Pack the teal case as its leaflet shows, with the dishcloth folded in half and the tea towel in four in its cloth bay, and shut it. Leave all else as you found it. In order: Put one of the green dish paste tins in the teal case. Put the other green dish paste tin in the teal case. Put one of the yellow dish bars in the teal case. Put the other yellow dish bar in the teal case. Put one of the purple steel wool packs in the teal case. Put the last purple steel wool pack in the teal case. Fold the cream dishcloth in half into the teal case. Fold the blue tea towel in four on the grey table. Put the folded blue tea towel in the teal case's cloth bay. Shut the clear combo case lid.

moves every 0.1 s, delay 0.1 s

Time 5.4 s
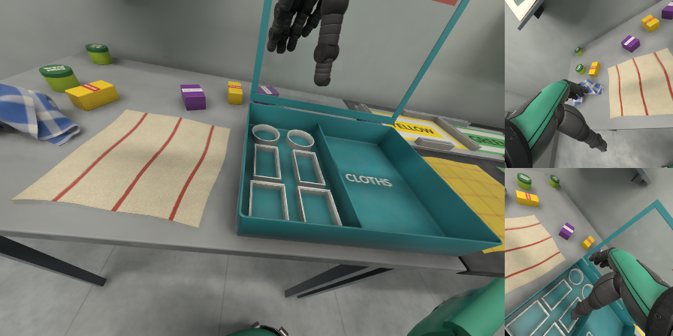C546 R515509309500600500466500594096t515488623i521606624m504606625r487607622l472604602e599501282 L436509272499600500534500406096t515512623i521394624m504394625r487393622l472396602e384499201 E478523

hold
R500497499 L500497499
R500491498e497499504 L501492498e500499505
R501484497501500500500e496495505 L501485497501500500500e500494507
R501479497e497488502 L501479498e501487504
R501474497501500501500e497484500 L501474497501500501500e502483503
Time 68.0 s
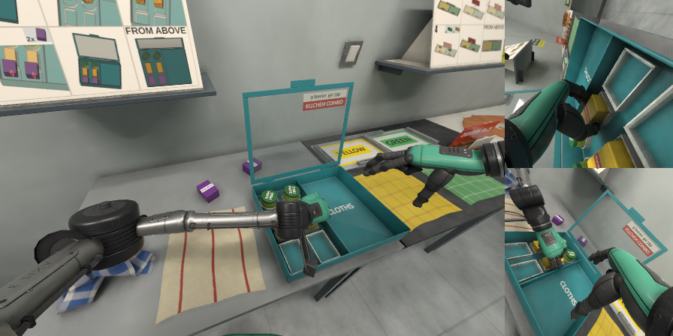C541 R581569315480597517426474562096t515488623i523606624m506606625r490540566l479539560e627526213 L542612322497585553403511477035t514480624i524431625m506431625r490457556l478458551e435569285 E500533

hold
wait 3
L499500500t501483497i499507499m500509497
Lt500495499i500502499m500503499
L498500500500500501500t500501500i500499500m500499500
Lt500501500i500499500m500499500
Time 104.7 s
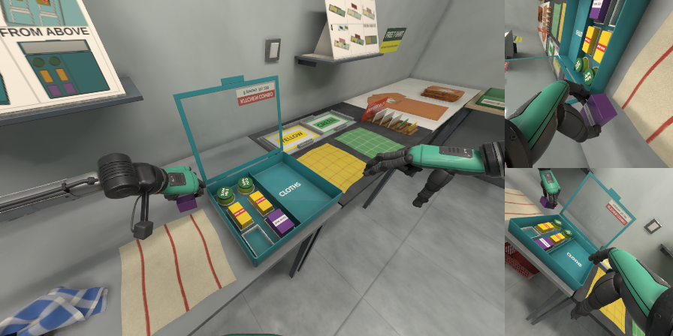C541 R581569315480597517426474562096t515488623i523606624m506606625r490540566l479539560e627526213 L452595327468586541411488455045t516485624i524425625m507425625r490457556l478458551e376543249 E500533

L546489478500494500500
L547491478500494500500e525509538
L548493479500495500500
L548496479500495500500
L548498479500494500500
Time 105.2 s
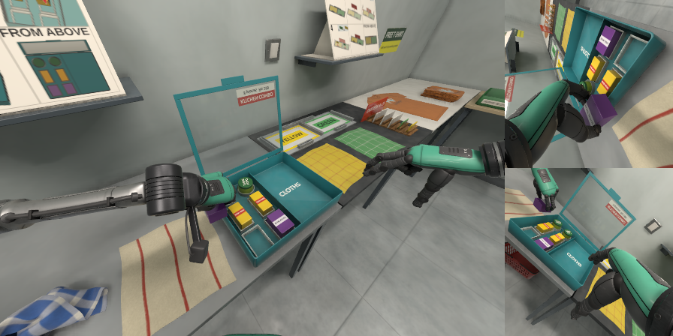C541 R581570315480597517426474562096t515488623i523606624m506606625r490540566l479539560e627526213 L476591316464586537416488447045t516485624i524425625m507425625r490457556l478458551e387548266 E500533

L549499479500494500500
L548500479500495500500e553510534
L544501480500495500500
L538502483500496500500
L524507489
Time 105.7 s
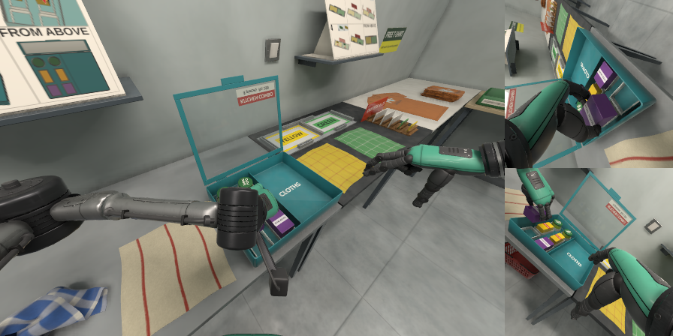C541 R581570315480597517426474562096t515488623i523606624m506606625r490540566l479539560e627526213 L499591305460585533422488438045t516485624i524425625m507425625r490457556l478458551e413555285 E500533

L509512496
L500510500
L499504500500500499500
hold
hold
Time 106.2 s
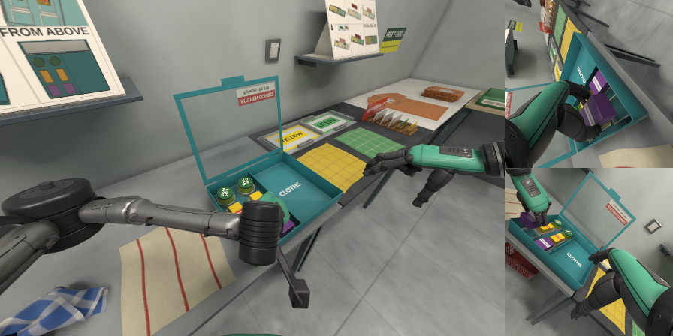C541 R581569315480597517426474562096t515488623i523606624m506606625r490540566l479539560e627526213 L504595304460586533423488438045t516485624i524425625m507425625r490457556l478458551e420558287 E500533

L501508499
L502517498501501501500
L502521499501502501500
L501520499
L500518500e499504498
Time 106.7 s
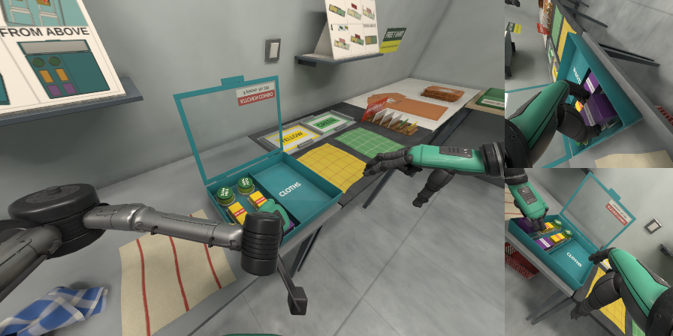C541 R581569315480597517426474562096t515488623i523606624m506606625r490540566l479539560e627526213 L505601303460585534422488439045t516485624i524425625m507425625r490457556l478458551e420560286 E500533

L499515500
L500508500
hold
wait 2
L500501500
L499503500
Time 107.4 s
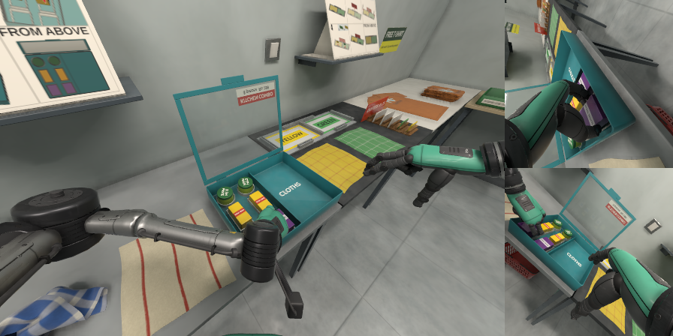C541 R581569315480597517426474562096t515488623i523606624m506606625r490540566l479539560e627526213 L505606303460585534422488439045t516485624i524425625m507425625r490457556l478458551e420561285 E500533

L499504500
L500505500
L500505500
L500505499
L500499499
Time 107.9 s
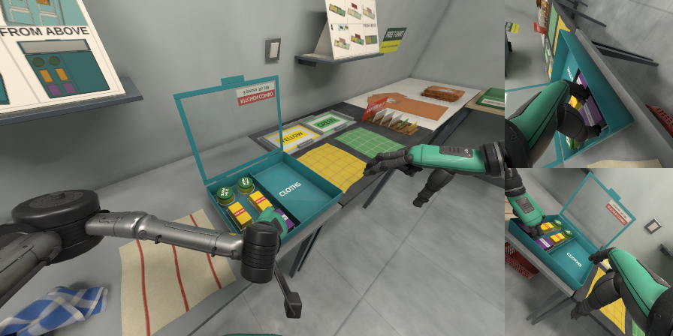C541 R581569315480597517426474562096t515488623i523606624m506606625r490540566l479539560e627526213 L504608304460585534422488439045t515485624i524425625m506425625r490457556l478458551e420562285 E500533

hold
L501498499
hold
hold
hold
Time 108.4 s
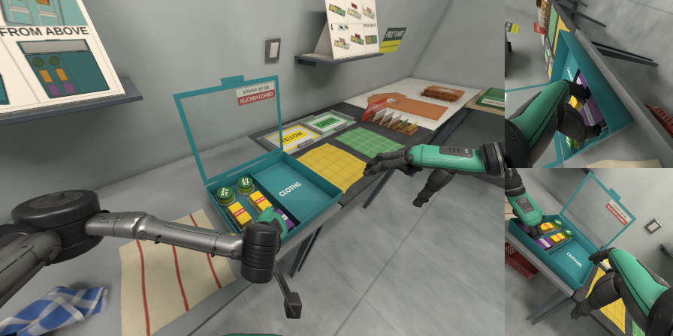C541 R581569315480597517426474562096t515488623i523606624m506606625r490540566l479539560e627526213 L504608303460585534422488439045t515485624i524425625m507425626r490457556l478458551e420562285 E500533

L500500499
L500502499501500500500
L500505499t503476495m499513495l500500499
L501506499500501500500
L500506499500501500500
L500505499
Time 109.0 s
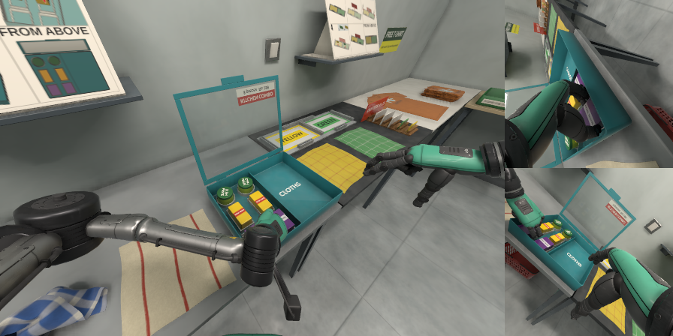C541 R581569315480597517426474562096t515488623i523606624m506606625r490540566l479539560e627526213 L504610303460585535422489439045t516485624i524425625m506425625r490457556l478458551e420563284 E500533

L500505499
hold
hold
hold
Lt502484498i500507499m500508498
L501502500t500496500i500502500m500502500
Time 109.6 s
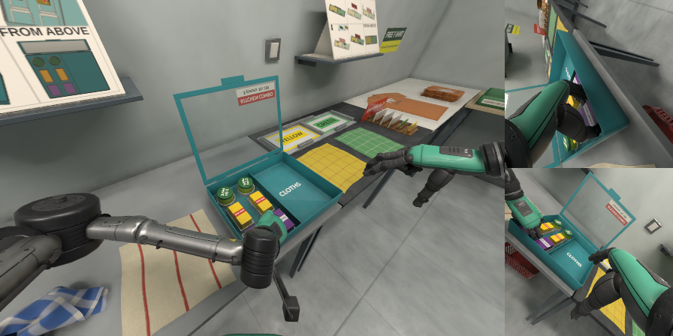C541 R581569315480597517426474562096t515488623i523606624m506606625r490540566l479539560e627526213 L505611303461585536421489439045t515485624i523425625m506425625r490457556l478458551e419564284 E500533

Lt500501500i500499500m500499500
L501502500t500501500i500498500m500498500
Lt501501500i500497500m500498500
Lt501501500i500497500m500497500
Lt501502500i500496500
